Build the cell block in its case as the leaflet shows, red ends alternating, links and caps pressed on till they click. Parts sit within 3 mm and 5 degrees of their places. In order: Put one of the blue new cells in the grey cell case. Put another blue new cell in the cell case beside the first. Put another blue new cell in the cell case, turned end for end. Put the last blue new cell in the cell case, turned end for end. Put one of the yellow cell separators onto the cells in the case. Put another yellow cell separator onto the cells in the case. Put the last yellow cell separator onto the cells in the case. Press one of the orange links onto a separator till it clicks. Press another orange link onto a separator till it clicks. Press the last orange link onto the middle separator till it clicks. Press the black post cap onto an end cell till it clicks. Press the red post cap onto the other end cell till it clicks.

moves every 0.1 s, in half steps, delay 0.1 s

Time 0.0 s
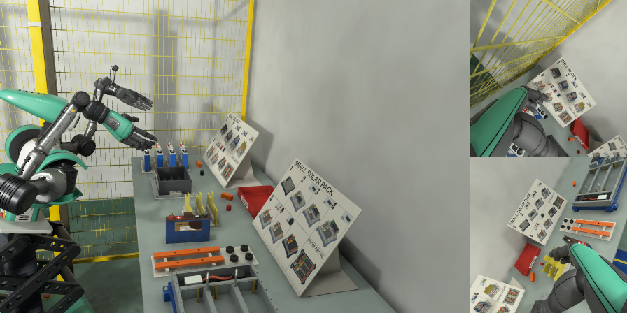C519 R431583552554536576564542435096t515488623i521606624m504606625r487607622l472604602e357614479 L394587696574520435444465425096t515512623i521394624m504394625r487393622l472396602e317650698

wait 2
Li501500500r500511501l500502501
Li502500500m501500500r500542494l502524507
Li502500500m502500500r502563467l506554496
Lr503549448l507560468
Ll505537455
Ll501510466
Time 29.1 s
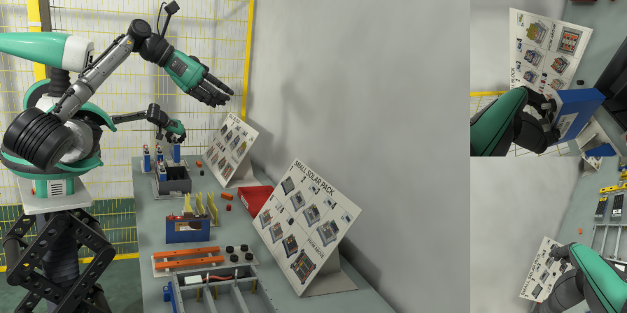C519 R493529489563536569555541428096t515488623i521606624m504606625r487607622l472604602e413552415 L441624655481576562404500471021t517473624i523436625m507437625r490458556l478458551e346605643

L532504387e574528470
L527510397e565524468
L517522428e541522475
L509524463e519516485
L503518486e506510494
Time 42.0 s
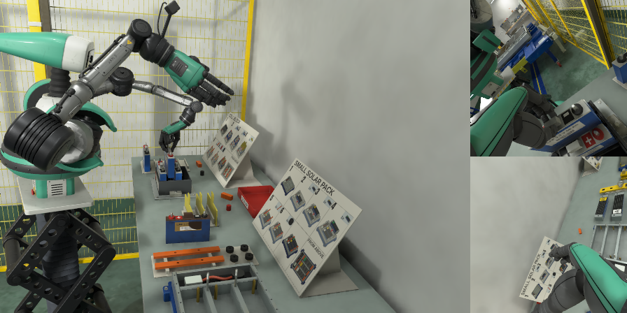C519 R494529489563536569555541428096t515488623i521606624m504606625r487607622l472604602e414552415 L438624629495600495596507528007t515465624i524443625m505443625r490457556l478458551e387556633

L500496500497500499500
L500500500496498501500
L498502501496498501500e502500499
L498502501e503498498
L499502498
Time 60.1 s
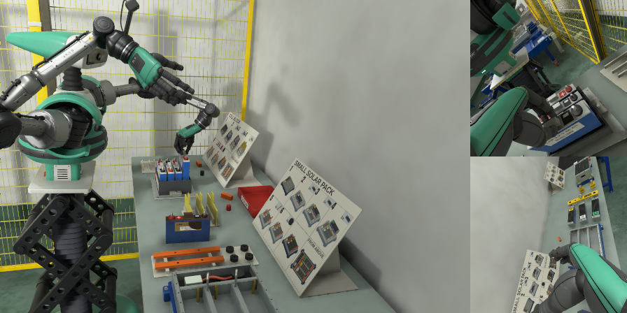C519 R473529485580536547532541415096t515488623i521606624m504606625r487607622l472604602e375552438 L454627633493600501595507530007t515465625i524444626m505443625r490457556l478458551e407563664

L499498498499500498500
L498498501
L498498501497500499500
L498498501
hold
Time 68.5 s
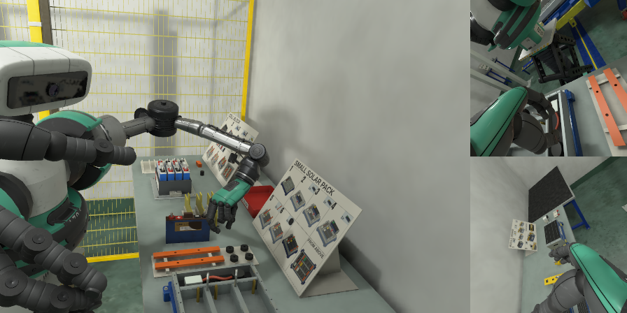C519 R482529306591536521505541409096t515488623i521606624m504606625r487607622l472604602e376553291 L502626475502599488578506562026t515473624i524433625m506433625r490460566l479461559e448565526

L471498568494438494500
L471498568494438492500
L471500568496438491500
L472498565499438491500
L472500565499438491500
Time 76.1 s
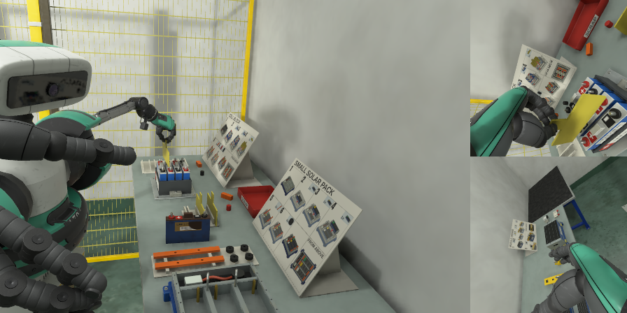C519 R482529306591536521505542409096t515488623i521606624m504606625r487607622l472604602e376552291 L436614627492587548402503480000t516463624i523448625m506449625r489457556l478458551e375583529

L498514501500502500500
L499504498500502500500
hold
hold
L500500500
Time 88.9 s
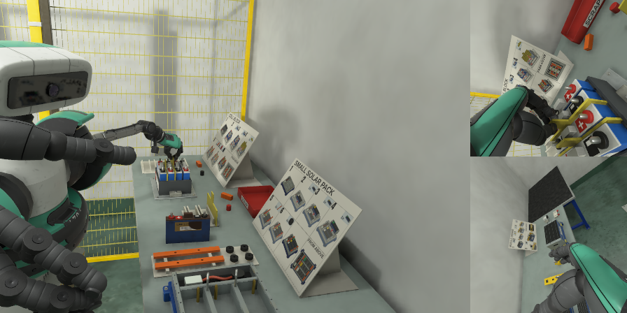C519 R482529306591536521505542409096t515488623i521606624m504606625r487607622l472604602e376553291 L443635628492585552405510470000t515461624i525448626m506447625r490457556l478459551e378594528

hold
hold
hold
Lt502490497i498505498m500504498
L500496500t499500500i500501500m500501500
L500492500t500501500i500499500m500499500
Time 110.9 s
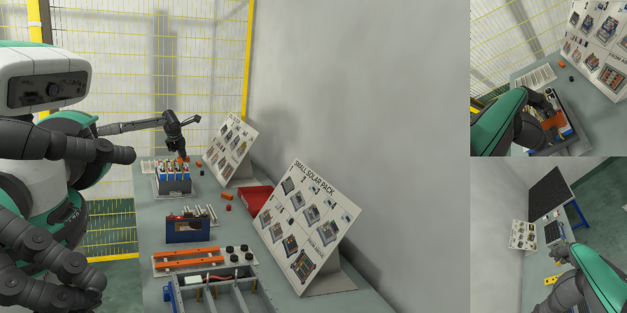C519 R482529306591536521505541409096t515488623i521606624m504606625r487607622l472604602e376552291 L455629617524597505528498404015t515468623i524438625m507438625r490457556l478458551e385585533

L501504504
hold
L501500497502500499500
hold
L500498500
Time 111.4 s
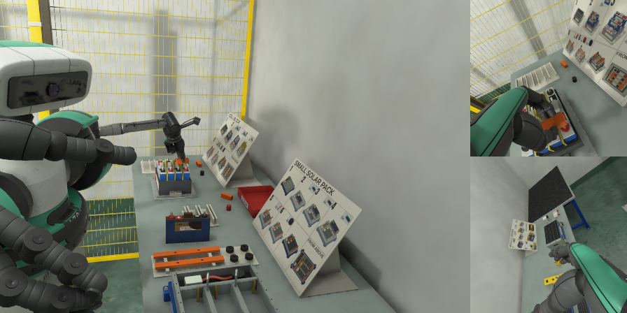C519 R482529306591536521505542409096t515488623i521606624m504606625r487607622l472604602e376552291 L454631619524597506529499404015t515468623i524438625m507438625r490457556l478458551e386585534

hold
L502504499
L502508499498500501500
L500510500
L500510500498500501500
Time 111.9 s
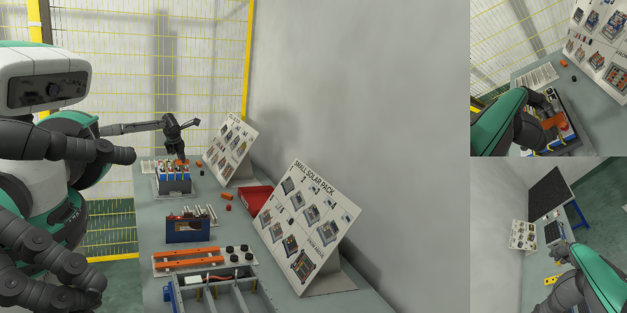C519 R482529306591536521505542409096t515488623i521606624m504606625r487607622l472604602e376552291 L455632619524597506529499404015t515468623i524438625m507438625r490457556l478458551e386585534

L500510500
L502510499
L502510499
L500510500
L500510500
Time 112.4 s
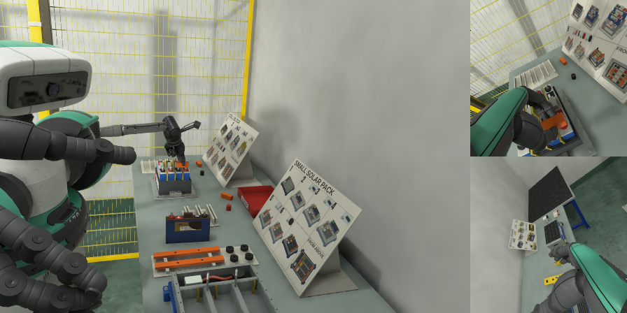C519 R482529306591536521505541409096t515488623i521606624m504606625r487607622l472604602e376552291 L455635619523597505529498404015t515468623i524438625m507438625r490457556l478458551e387585534

L500510500
L500510500
L500510500
hold
hold
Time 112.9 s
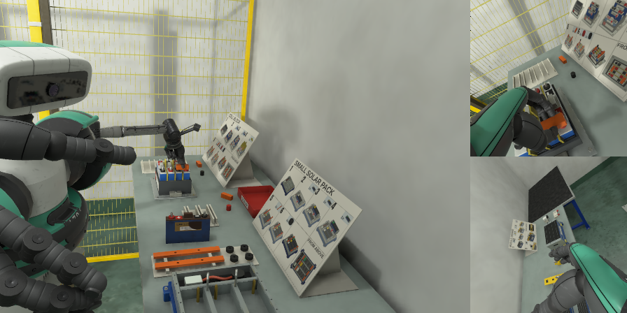C519 R482529306591536521505542409096t515488623i521606624m504606625r487607622l472604602e376552291 L455638619523597505529498404015t515468623i524438625m507438624r490457556l478458551e387585534

hold
L500504500t503477491i498511496m499512494
L500508500
L500512500t503476491i498512496
L500516500m499512495
L500520500
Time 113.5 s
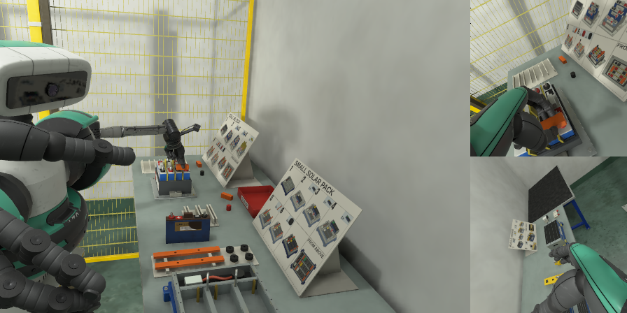C519 R482529306591536521505542409096t515488623i521606624m504606625r487607622l472604602e376552291 L455638618524597506529499404014t515467623i524438624m507438624r490457556l478458551e387585534

L500522500
L501524502
L501524502
hold
L501522502
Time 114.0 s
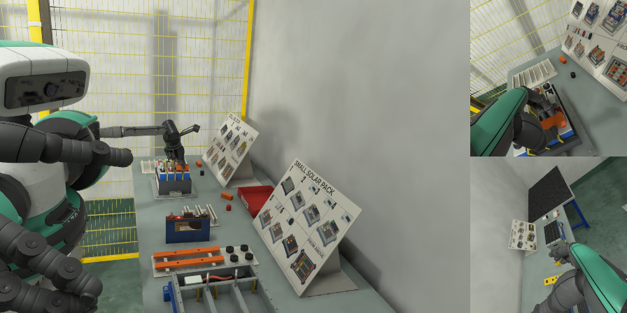C519 R482530305591536521505542409096t515488623i521606624m504606625r487607622l472604602e376552291 L454638618524597506529499404014t515467623i524438625m507438624r490457556l478458551e387585534

L501514502
L501506502e503508501
L501500502
L500494500
hold
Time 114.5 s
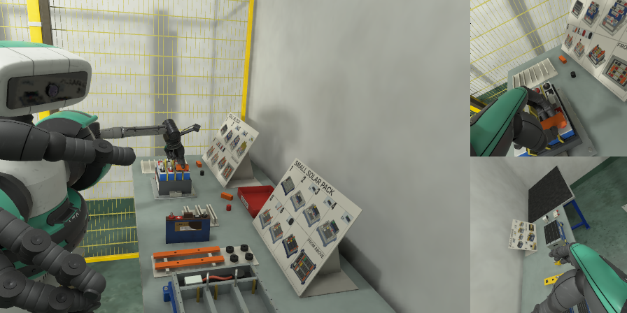C519 R482529306591536521505542409096t515488623i521606624m504606625r487607622l472604602e376553291 L454638619523597505529498404014t515467623i524438625m507438624r490457556l478458551e387586534

hold
L502494499
hold
Lt502481493i498509497m499509496
L502498499t501493498i499503499m500503499
Lt500501500i500499500m500499500
Li501499500m500499500
L502492499t500502500i501498500m500498500
L508466497499504503500t500502500i500498500m500498500
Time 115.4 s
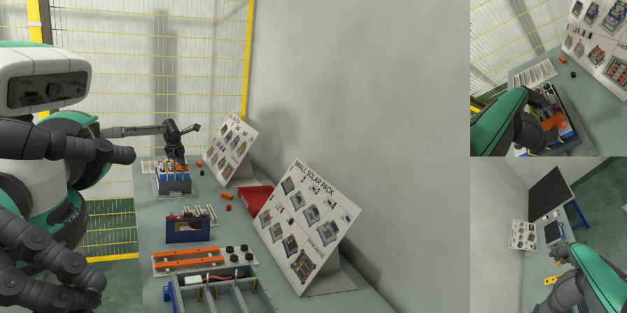C519 R482529306591536521505542409096t515488623i521606624m504606625r487607622l472604602e376552291 L455638619523597506529498404018t515469624i524436625m506436625r490457556l478458551e387586534

L518440490498510508500t501506500i500494500m500495500r500501501l500501501
L545440474497528517500t500512500i500489500m500489500r500501502
L576458458496544527500r500502506l501502505
L593490452500552532500r500501504l501501504
L596518449501554533500r500501507l501501506
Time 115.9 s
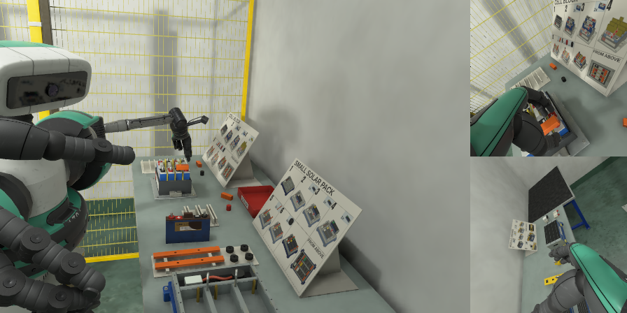C519 R482529306591536521505542409096t515488623i521606624m504606625r487607622l472604602e376552291 L463626613513599500511499401039t515480624i524426625m506426625r490458558l478459553e392581536

L595538451502554532500r500501505
L592544450506554530500r500501503l500501503
L578544455507546524500r500500501
L559538462508536519500r500500501l500500501
L533524478506520508500t500500501
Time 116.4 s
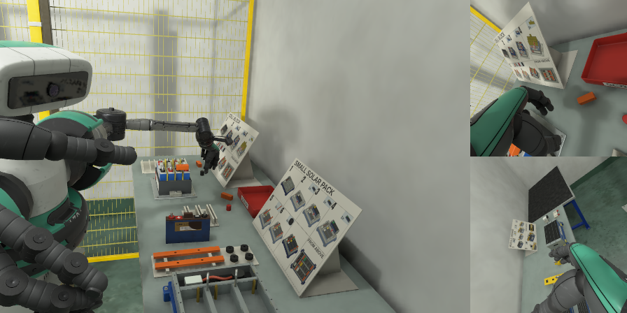C519 R482529306591536521505541409096t515488623i521606624m504606625r487607622l472604602e376552291 L486635601485599504464499407043t515482624i524424625m506424625r490460565l478461559e408576538

L512508492501508502500
hold
hold
hold
hold
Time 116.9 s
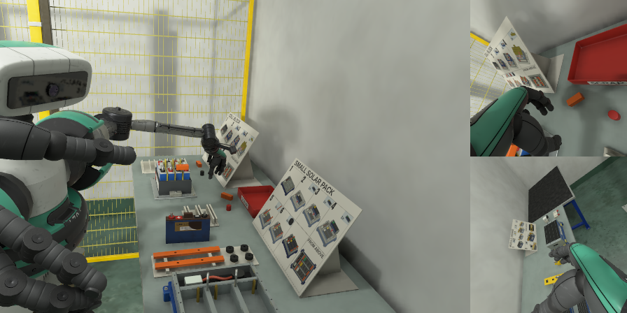C519 R482529306591536521505541409096t515488623i521606624m504606625r487607622l472604602e376552291 L490638598481598508456499410043t514482625i524424625m506424625r490460566l478461559e411575538

hold
B499503500
B497506500
B495510500
B493513500
B491517500
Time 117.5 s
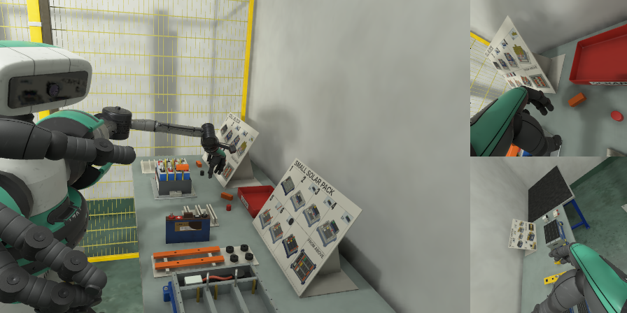C519 R482530308591536521505542409096t515488623i521606624m504606625r487607622l472604602e375553293 L490638600481598508456499410043t514482625i524424625m506424625r490460566l478461559e410575541

B490520500
B489523501
B487526501
B486529500
B485531500
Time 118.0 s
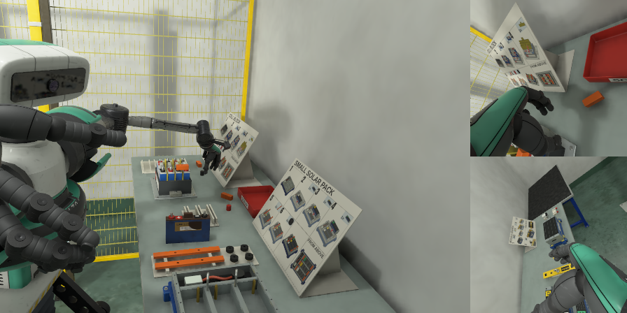C519 R476530319591536521505542409096t515488623i521606624m504606625r487607622l472604602e369553304 L484638612481598508456499410043t514482625i524424625m506424625r490460566l478461559e404575552

B483533501
B482536501
B481538500
B480540500
B479542501
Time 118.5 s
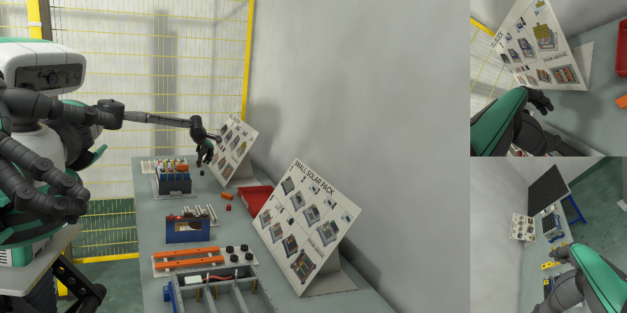C519 R468529338591536521505542409096t515488623i521606624m504606625r487607622l472604602e361553323 L475638630481598508456499410043t514482625i524424625m506424625r490460566l478461559e395575570

B479543501
B478544500
B478544500
B478545501
B477545501
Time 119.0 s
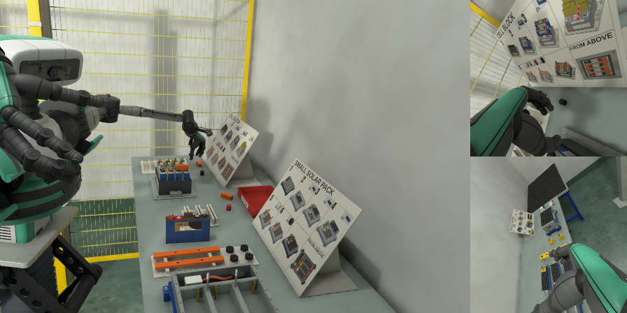C519 R457529361591536521505542409096t515488623i521606624m504606625r487607622l472604602e350553346 L464638653481598508456499410043t514482625i524424625m506424625r490460566l478461559e384575593

B477546501
B478545501
B478545500
B478544500
B479543501
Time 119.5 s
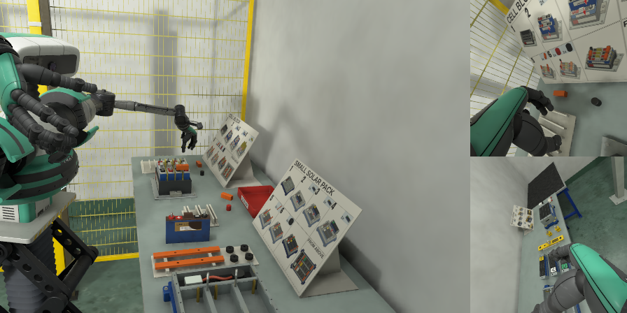C519 R446529386591536522505541409096t515488623i521606624m504606625r487607622l472604602e339552370 L452638678481598508456499410043t514482625i524424625m506424625r490460566l478461559e372575617

B479541501
B480540500
B481538500
B482536501
B483534501
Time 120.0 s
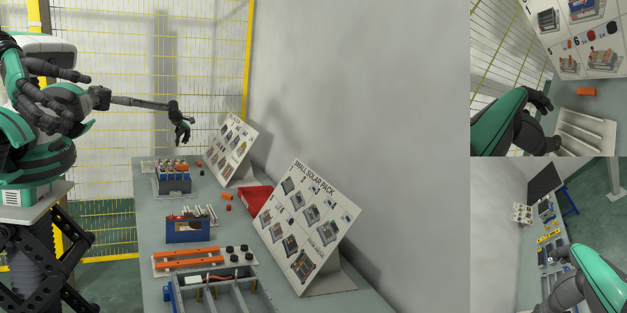C519 R435529408591536522505541409096t515488623i521606624m504606625r487607622l472604602e329552392 L441638700482598508456499410043t514482625i524424625m506424625r490460566l478461559e362575639

B485531500
B486528500
B487526501
B488523501
B490520500
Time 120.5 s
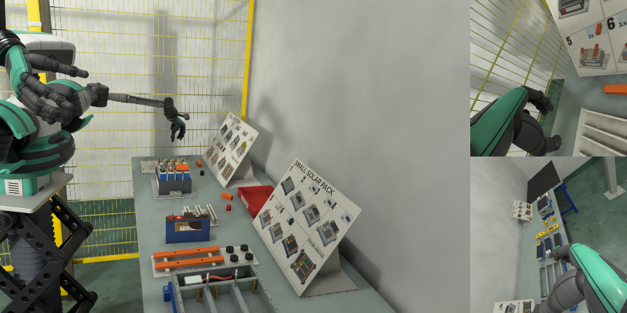C519 R428529424591536522506541409096t515488623i521606624m504606625r487607622l472604602e321552408 L432638716481598508457499410043t514482625i524424625m506424625r490460566l478461559e353575656

B492517500
B494514500
B495510500
B497506500
hold
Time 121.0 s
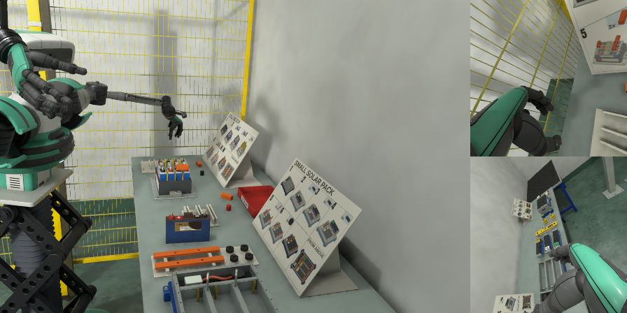C519 R424529433591536522506541409096t515488623i521606624m504606625r487607622l472604602e317552416 L428638725481598508457499410043t514482625i524424625m506424625r490460566l478461559e349575664

hold
hold
hold
hold
hold
